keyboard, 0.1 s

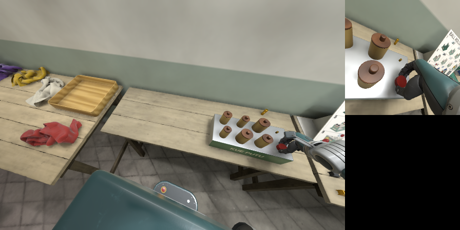R 504 521 180, -1 100 0, 61 0 79, 28, tips 16 26 124, 23 68 125, 7 69 125, -10 41 57, -22 41 52. Base. Camera 619, 0 82 57, 100 0 0

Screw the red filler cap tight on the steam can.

> e11 x15 little 0 1 -1
